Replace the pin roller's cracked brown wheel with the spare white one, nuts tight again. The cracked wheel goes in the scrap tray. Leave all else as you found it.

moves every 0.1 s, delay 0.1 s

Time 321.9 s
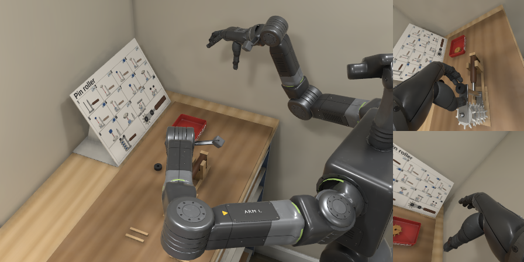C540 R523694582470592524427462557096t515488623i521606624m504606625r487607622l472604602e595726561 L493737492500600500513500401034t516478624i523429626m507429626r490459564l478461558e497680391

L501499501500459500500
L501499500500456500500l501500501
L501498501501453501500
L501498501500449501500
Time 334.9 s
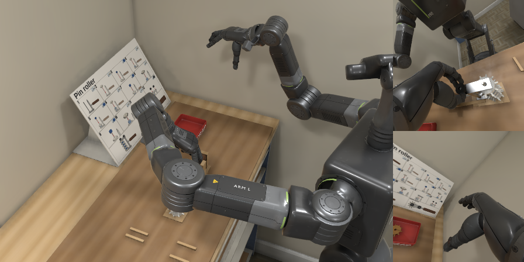C540 R523694583470592524427462557096t515488623i521606624m504606625r487607622l472604602e595726561 L493738493500600500401500513020t515470624i524436625m506436624r490457556l478458551e494690428

L501498499500499501500t500498500i500501500m500501500
Lt500501500i500499500m500499500
L501499499500496500500t500501500i500499500m500498500
L501499499500485500500t500501500i500498500m500498500
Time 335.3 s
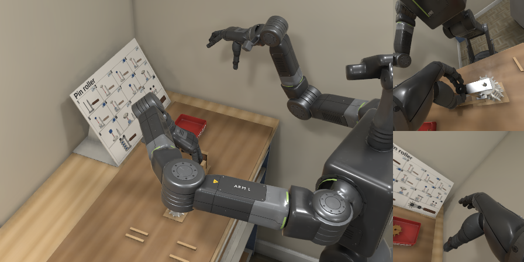C540 R523694583470592524427462557096t515488623i521606624m504606625r487607622l472604602e595726561 L493737493500600500401500512023t515472624i524434625m506435625r490457556l478458551e494689428

L501499499500472500500t500502500i500497500m500497500e497499474
L501499499500458500500t500504500i500496500m500497500
L501499499500450500500e498496452
L501500498501446500500m500498500r500501501l500500501
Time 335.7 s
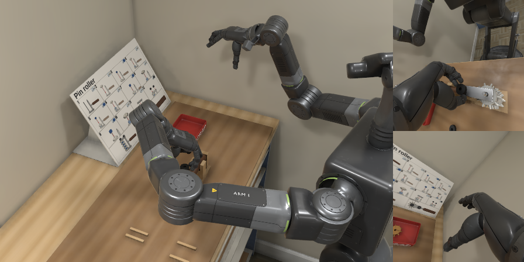C540 R523694583470592524427461557096t515488623i521606624m504606625r487607622l472604602e595726561 L493737493500600499405499468029t514475624i524431625m506432625r490457556l478458551e493689419

L501498499501445500500i500499500r500502504l500502504e504493451
L501499500501445500500m500498500r500501503l500501503
L501498501501447500500r500502506l501502505e509481463
L501499500501452500500r500501504l500500503
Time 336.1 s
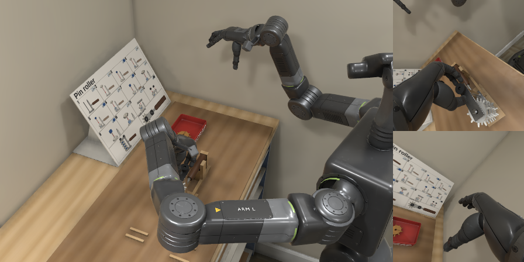C540 R523694582470592524427462557096t515488623i521606624m504606625r487607622l472604602e595726560 L493738493500600499454499411032t514477624i524430625m506430625r490458559l478460554e494686399

L502498500501458500500l500500503
L502498500501461500500r500500502l500500502e507480491
L502498500501462500500r500500502
L502499500500463500500r500500502e501493503
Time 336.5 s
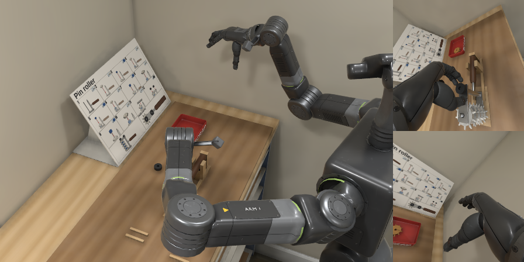C540 R523694582470592524427462557096t515488623i521606624m504606625r487607622l472604602e595726561 L493738493500600500512500401032t514477624i524430625m506429625r490460563l478460558e498678392

L502499501500461500500r500500502l501500501e497503508
L501499501500457500500r500500502
L501499501500454500500
L501498501500450501500l500501501
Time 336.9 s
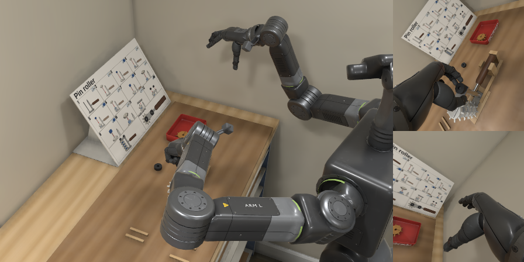C540 R523694582470592524427462557096t515488623i521606624m504606625r487607622l472604602e595726561 L493738493501600500563500423032t514477624i524430625m506429625r490460566l479460559e497677395

L501499500500446501500
L501499500500445500500e501487553
L501499500499445500500
L501499500499444500500
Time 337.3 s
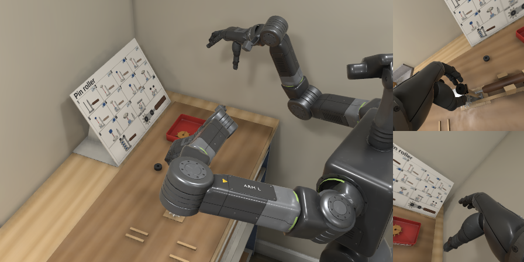C540 R523694582470592524427462557096t515488623i521606624m504606625r487607622l472604602e595726561 L493738493500600501599500486032t514477624i524430625m506429625r490460566l479461560e497672411

L502500500499444500500e509495551
L502499499499445499500e515487547
L502498499499445499500e519482543
L501498499499445500500e518487538
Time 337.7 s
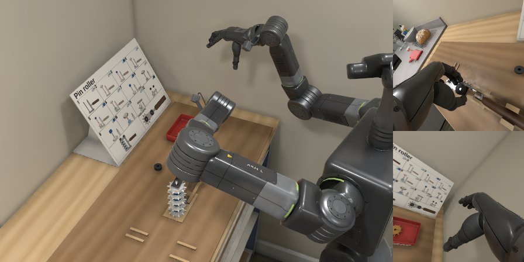C540 R523694583470592524427462557096t515488623i521606624m504606625r487607622l472604602e595726561 L493738493500600501580500560032t514477624i524430625m506429625r490460566l479461560e500669432

L501498499500446500500e515493532
L501499499500451500500e513495524
L501499499500459499500e514492521
L500499499500475499500
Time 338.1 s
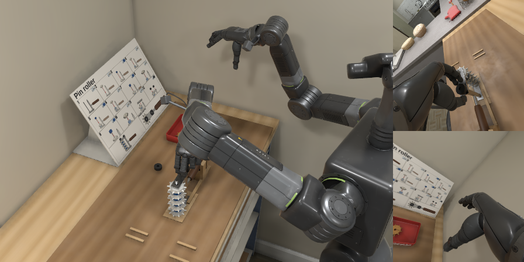C540 R523694583470592524427462557096t515488623i521606624m504606625r487607622l472604602e595726561 L493738493499600500520500598032t514477624i524430625m506429625r490460566l479461560e506664445

Le506495506
L501499499500498500500
hold
hold
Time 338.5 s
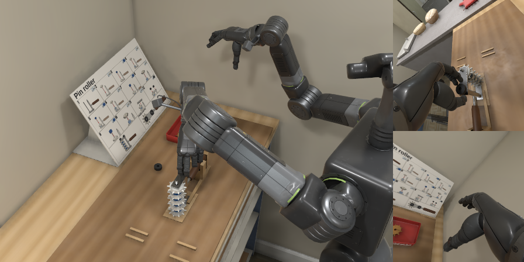C540 R523694583470592524427462557096t515488623i521606624m504606625r487607622l472604602e595726561 L493737493500600500504500600032t514477624i524430625m506429625r490460566l479461560e509662448

L500499499500501500500t501495500i500505500m500504500
Lt501490500i500511500m500509500
L500499499500502500500t501498500i500501500m501500500
L501499499500504500500t501494498i499502499m500502499r500500498l500499499
L501499498500515500500t501488496i499504498m500502498r500500497l501500497
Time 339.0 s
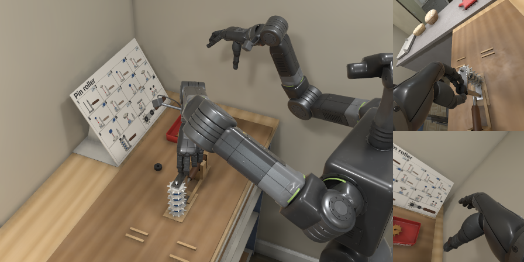C540 R523694583470592524427462557096t515488623i521606624m504606625r487607622l472604602e595726561 L493737493500600500506500600022t515473625i524435626m506435625r490460566l479461560e509662448

L501499498500528500500t501485496i499507498m499506498
L500498498500542500500r500500497l501499497
L500498498500550500500t501486496i499507498m500504499r500500497l501499497
L500499498500554500500m500504499e497485473
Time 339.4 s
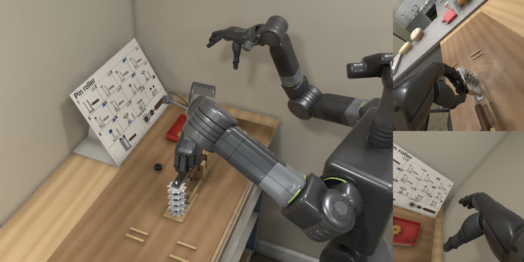C540 R523694583470592524427462557096t515488623i521606624m504606625r487607622l472604602e595726561 L493738493500600500540500591020t516471624i524435625m506436624r490460563l479461557e509659445

L500499498500555500500t500486496r500500497l500500498e490494465
L500499498501555500500l500500498
L500499499501555500500r500499497l500500498
L500499499501555500500e485511449
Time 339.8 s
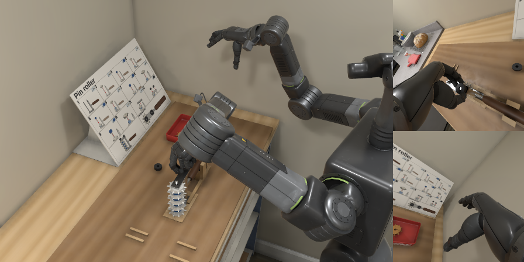C540 R524694583470592524427462557096t515488623i521606624m504606625r487607622l472604602e595726561 L493738493500600500593500538020t516470624i524435625m506436624r490460560l479460554e506656432

L501499499500555500500r500499498l500499498e483520443
L501499499501556500500
L500499499501555500500r499499498e493520446
L500499499501550501500
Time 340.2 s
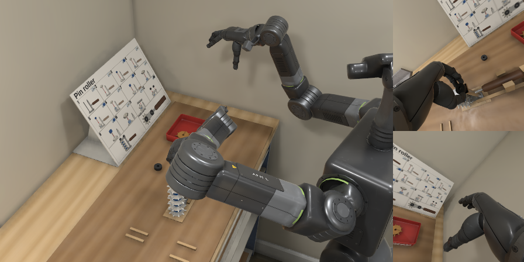C540 R523694582470592524427462557096t515488623i521606624m504606625r487607622l472604602e595726561 L493738493501600499592499461020t515470624i524435625m506436624r490459557l479459552e500662410

L501498499501547500500
L500499500501543500500
L500499500501540500500
L500498500501538500500e496521487
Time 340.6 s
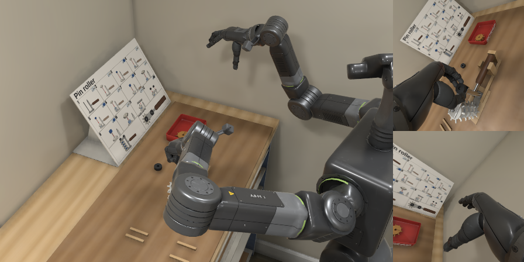C540 R523694582470592524427462557096t515488623i521606624m504606625r487607622l472604602e595726561 L493738493500600499548500412020t515470624i524435625m506436624r490458556l478459551e500669395

L501498501500538500500e492533492
L501499500500539500500
L501499500500540500500
L501499500500545500500
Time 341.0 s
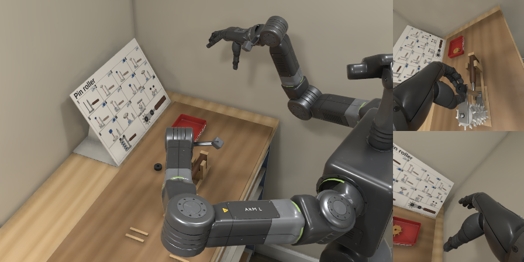C540 R523694582470592524427462557096t515488623i521606624m504606625r487607622l472604602e595726561 L493738493500600500497500400020t515470624i524435625m506436624r490458556l478459551e497680392

L501499500500550500500
L501499500500553500500
L502499500500554500500e494510545
L502499500500555500500
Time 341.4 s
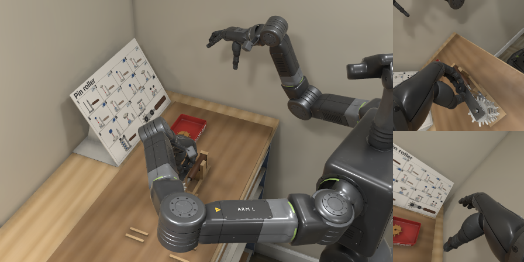C540 R523694582470592524427462557096t515488623i521606624m504606625r487607622l472604602e595726561 L493738493500600500435500424020t515470624i524435625m506435624r490458556l478459551e494688402

L502499500500556500500e500503556
L502499500500550500500
L502498500499542501500
L502499499499528501500
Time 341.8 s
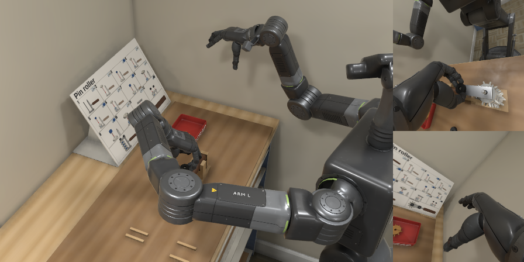C540 R523694583470592524427462557096t515488623i521606624m504606625r487607622l472604602e595726561 L493738493501600501401501489020t515470624i524435625m506435624r490458556l478459551e493690422

L502499499
hold
hold
hold
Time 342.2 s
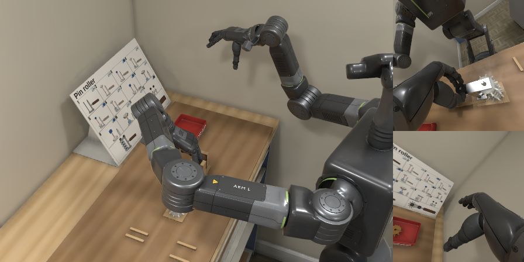C540 R523694583470592524427462557096t515488623i521606624m504606625r487607622l472604602e595726561 L493738493501600500401501513020t515470624i524435625m506435624r490458556l478459551e494690428

Lt500492498i499505499m500503499r500499500l500499500
Lt500498500i500501500m500501500r500499500l500499500
L501499499500499500500t500501500i500499500m500499500r500501500l500501500
L501499499500496500500t500501500i500498500m500498500r500501500l500501500e500498497
L501499499500485500500t500501500i500498500m500498500e498498488
L501499499500471501500t500502500i500497500m500497500
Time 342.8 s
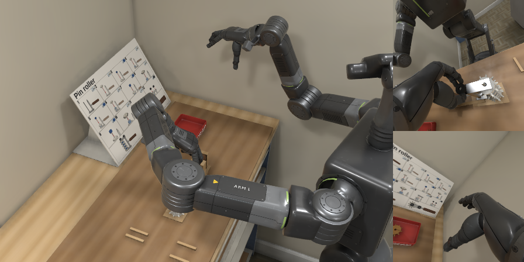C540 R523694583470592524427462557096t515488623i521606624m504606625r487607622l472604602e595726561 L493738493500600500401500511023t515472624i524433625m506434624r490459556l478459551e494690428

L501499499500458500500t500503500e496500460
L500498499501450500500
L500498499501446500500t501502499e500495448
L501498499501445500500t500502500i500499500m500499500r500500503l500500502
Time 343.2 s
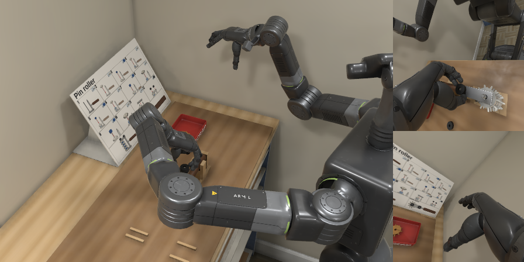C540 R523694583470592524427462557096t515488623i521606624m504606625r487607622l472604602e595726561 L493738493500600499409499459029t515475624i524431625m506432624r490459556l478459551e493689414

L502499500501446500500m500498501r500501503l501501503e507488455
L502499500501447500500r500501507l501501506
L501498500501453500500e509478475
L501498500501458500500
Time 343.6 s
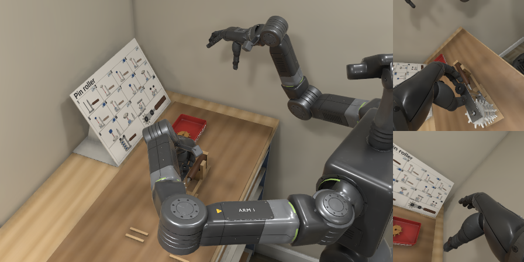C540 R523694582470592524427462557096t515488623i521606624m504606625r487607622l472604602e595726561 L493738493500600499462499408032t515477624i524430625m506430625r490460560l478460554e495685396

L502498501501461500500r500500502l500500502
L502499500501462500500r500500502l500500502
L502498500500462500500r500500502e501493503
L502498500500461500500e497504508
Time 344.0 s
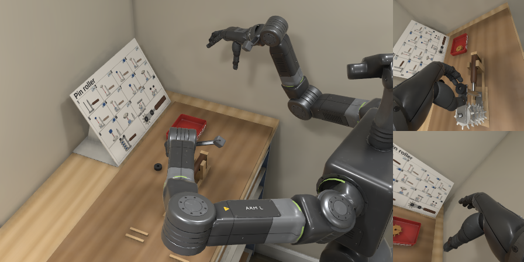C540 R523694582470592524427462557096t515488623i521606624m504606625r487607622l472604602e595726561 L493738493500600500518500402032t515477624i524430625m506430625r490460564l478460558e498676391

L501499501500457500500
L501499501500453500500l501501501
L501498501500450501500
L501498501500447501500e499485548
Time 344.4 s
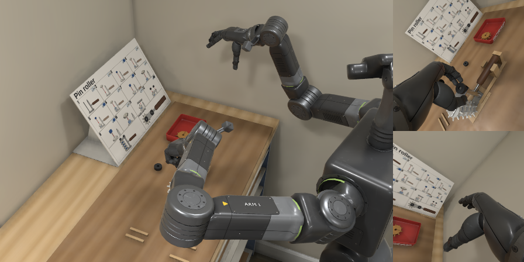C540 R523694582470592524427462557096t515488623i521606624m504606625r487607622l472604602e595726561 L493738493501600500570500428032t515477624i524430625m506430625r490460566l478461559e497676397

L501499500500445500500
L501499500499444500500e504488555
L501499500499444500500
L502499500499444500500e509494551
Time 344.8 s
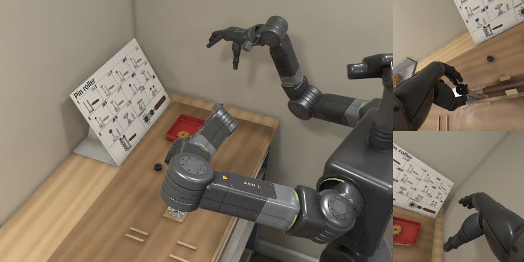C540 R523694583470592524427462557096t515488623i521606624m504606625r487607622l472604602e595726561 L493738493500600501600500496032t515477624i524430625m506430625r490460566l479461560e497671417

L502500499499445499500e514489547
L501499499499445499500e519482543
L501498499499444500500e519486539
L501498499499445500500e515494532
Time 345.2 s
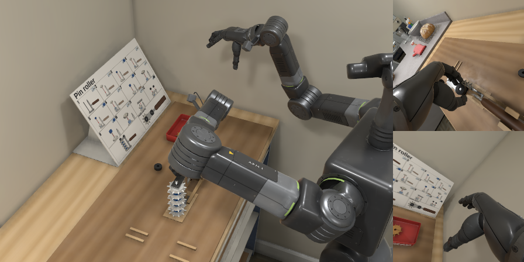C540 R523694583470592524427462557096t515488623i521606624m504606625r487607622l472604602e595726561 L493738493500600501574500567032t515477624i524430625m506430625r490460566l479461560e502667436

L501499499500452500500e511499524
L501499499500460500500e512494519
L501499499500475500500e511492514
hold
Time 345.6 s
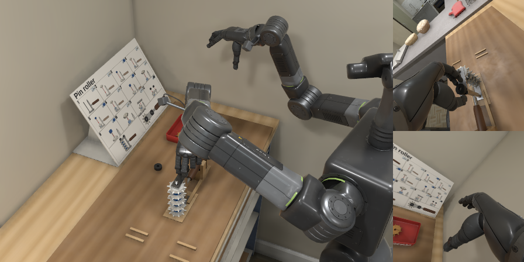C540 R523694583470592524427462557096t515488623i521606624m504606625r487607622l472604602e595726561 L493738493500600500514500599032t515477624i524430625m506430625r490460566l479461560e507664446

L501499499501498500500
hold
hold
L500499499500501499500t500496500i500504500m500504500
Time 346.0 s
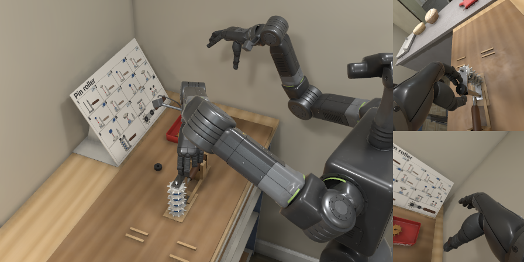C540 R523694583470592524427461557096t515488623i521606624m504606625r487607622l472604602e595726561 L493738493499600500504500600032t515477624i524430625m506430625r490460566l479461560e509662448

Lt500490500i500510500m500510500
L500499499500502500500t500498500i500501500m500501500
L501499499500504500500t500493499i500502499m500503499r500500499l500499498
L501499499500515500500t501488496i499503498m500503497r500500497l500500497
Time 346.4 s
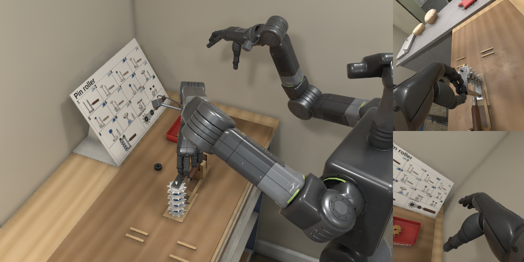C540 R523694583470592524427462557096t515488623i521606624m504606625r487607622l472604602e595726561 L493738493500600500506500600022t515473625i524435626m506436626r490460566l479461560e509663448

L500499499500528500500t501485495i499506498m500506497l501500497
L500499498500542500500t501487496m500505498r500500497l501500497e502486488
L500498498500550501500t501487497i499507499m500505499r500500497
L501498498500554501500l500500498
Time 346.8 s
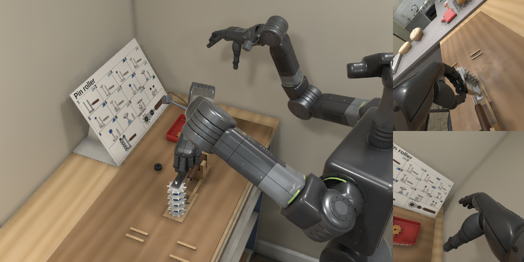C540 R523694583470592524427462557096t515488623i521606624m504606625r487607622l472604602e595726561 L493738493501600500541500591020t516470623i523435625m506436624r490460563l479461557e509659445

L501499498500555500500r500500497l500500498e488497464
L500499498500555500500t500487496l500500498
L499499498500554500500
L500499499500555500500t499487496r500499498l500499498
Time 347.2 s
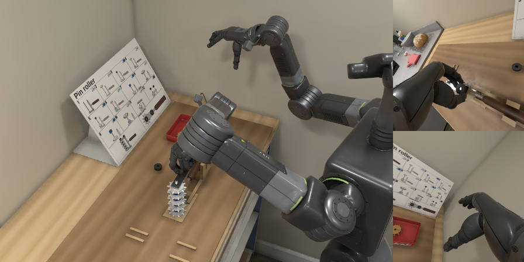C540 R523694583470592524427462557096t515488623i521606624m504606625r487607622l472604602e595726561 L493738493500600500593500537020t516471624i523435625m506436625r490460560l479461554e506657431

L501499499501555500500e484519443
L501499499501555500500
L500499499501554500500r500499498l500499499
L500499499500551500500e497517454
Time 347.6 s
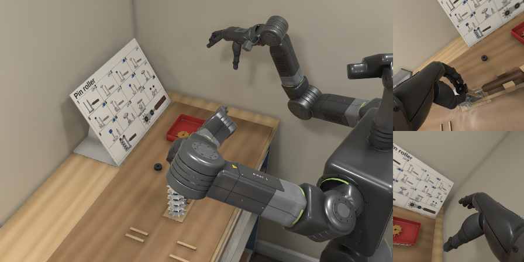C540 R523694582470592524427462557096t515488623i521606624m504606625r487607622l472604602e595726561 L493738493500600500592500462020t516470624i523435625m506436625r490459558l479460552e500662410

L500499499500547499500
L500499500501542499500r499498499l500499499
L500499500501539499500
L500499500501537500500e495524488
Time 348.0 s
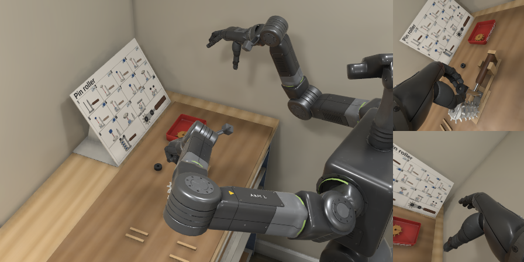C540 R523694582470592524427462557096t515488623i521606624m504606625r487607622l472604602e595726561 L493738493500600499548499412020t516470624i523435625m506436625r490458556l478459551e500669395

L500499500501537500500e492533493
L501499500500539500500e491535499
L501499500500541500500
L501499500500545500500
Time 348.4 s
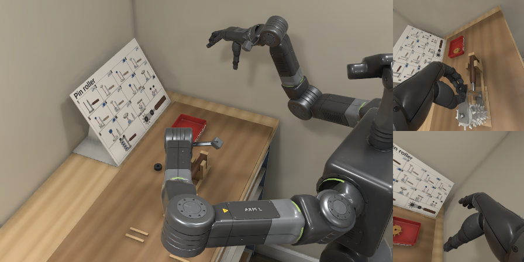C540 R523694582470592524427461557096t515488623i521606624m504606625r487607622l472604602e595726561 L493738493500600500497500400020t515470624i523435625m506436625r490457556l478458551e497680392

L501499500500550500500
L501499500500553500500e492513538
L501499500500554500500
L501499500500556500500e497505553
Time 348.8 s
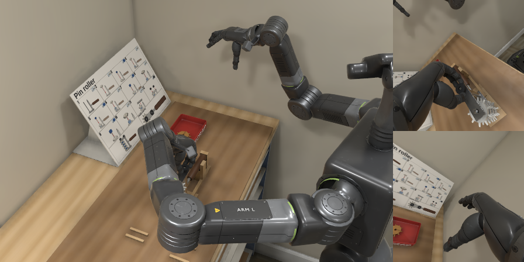C540 R523694582470592524427462557096t515488623i521606624m504606625r487607622l472604602e595726561 L493738493500600500435500424020t515470624i523435625m506436625r490457556l478458551e494688402

L502499500500556500500
L502499500500550501500
L502499500500542501500e505498542
L501499499500528501500
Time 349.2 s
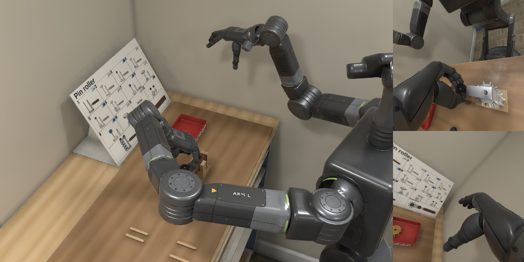C540 R523694583470592524427462557096t515488623i521606624m504606625r487607622l472604602e595726561 L493738493501600501401501489020t515470624i523435625m506436625r490457556l478458551e493690422

Lt499488497
L501499499499503501500
hold
Lt500486496i499509497m500507498
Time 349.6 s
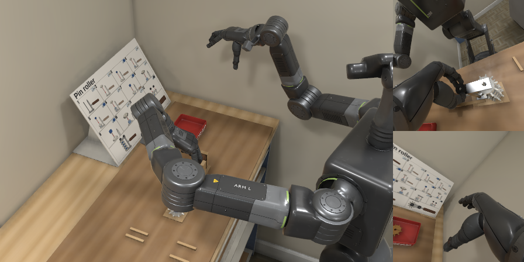C540 R523694583470592524427462557096t515488623i521606624m504606625r487607622l472604602e595726561 L493738493501600500401501514020t515470624i523435625m506436625r490457556l478458551e494689428

hold
hold
L501499500
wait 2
Lt500490498i500505499m500504499
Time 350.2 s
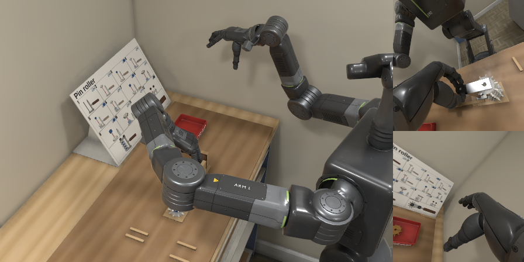C540 R523694582470592524427462557096t515488623i521606624m504606625r487607622l472604602e595726561 L493738493500600500401500514020t514471624i523436625m506437625r490457556l478458551e494689429

L502499500500499500500t500498500i500501500m500501500
L502499500500498500500t500501500i500499500m500499500
L501499500500496500500t500501500i499498500m500498500
L501500500500485500500t500501500i500498500m500498500
L501499499500472500500t500502500i500497500m500497500
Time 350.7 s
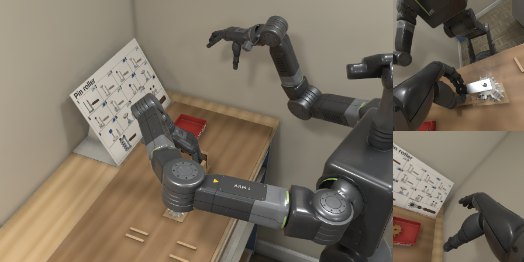C540 R523694582470592524427462557096t515488623i521606624m504606625r487607622l472604602e595726561 L493738493500600500400500509023t514473624i523434625m506435625r490457556l478458551e494689428

L501499498500459500500t500504500i500496500m500495500r500501502l500501501e496499459
L501499498500450500500t501505500r501503503l501503503
L501499498501446500500t501503500r500502506l500501504e500495448
L501498499501445501500r500501504l501501503
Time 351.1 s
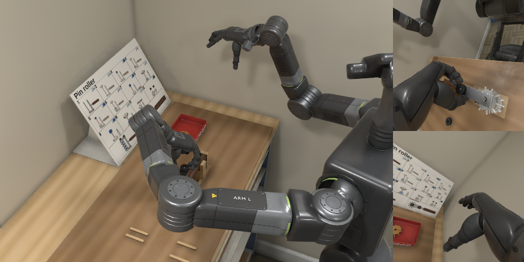C540 R523694582470592524427462557096t515488623i521606624m504606625r487607622l472604602e595726561 L493738493500600499413500451032t515477625i523430625m506430625r490459558l478460553e493689414

L501498500501446500500r500500503l501501506
L501499501501447500500r500500502e508483465
L502499500501452500500r500500502
L502498500501458500500r500500502e509475482
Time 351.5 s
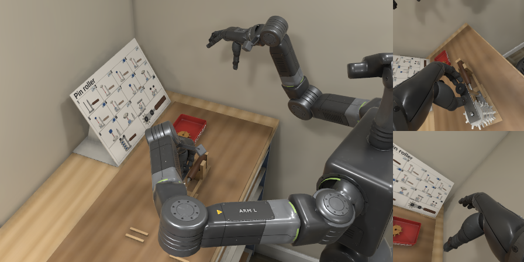C540 R523694582470592524427462557096t515488623i521606624m504606625r487607622l472604602e595726560 L493738493500600499470500405033t515478625i523430625m506430625r490460563l479461558e495685396

L502499500500461500500r500500502
L501498500500462500500r500500502
L502498500500462500500r500500502e501494502
L502498500500461500500e497505507
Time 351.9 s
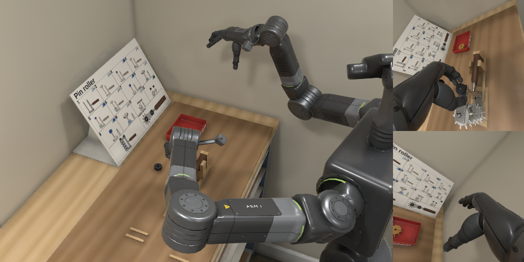C540 R523694582470592524427462557096t515488623i521606624m504606625r487607622l472604602e595726561 L493738493500600500525500403033t515478625i523430625m506430625r490460565l479461559e498676392

L501499500500458500500
L501499501500454501500
L501498501500450501500
L501498501500446500500
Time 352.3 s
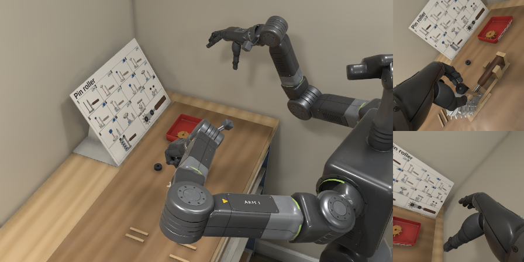C540 R523694582470592524427462557096t515488623i521606624m504606625r487607622l472604602e595726561 L493738493500600500575500434033t515478625i523430625m506430625r490460566l479461559e497676397

L501499501499445500500e501486554
L501499500499444500500
L501499500499445500500
L502500499499445500500e509496551
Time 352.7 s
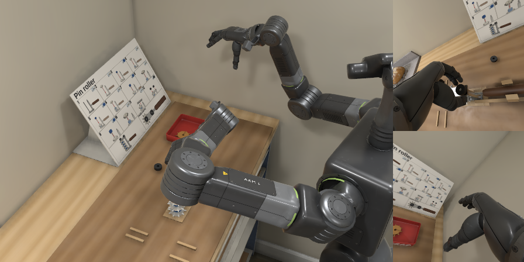C540 R523694583470592524427461557096t515488623i521606624m504606625r487607622l472604602e595726561 L493738493500600501600500506033t515478625i523430625m506430625r490460566l479461559e497671417

L502500499498445500500e514489548
L502499499499444500500e519482545
L501498499499444499500e519485539
L501498499500446500500e516492532
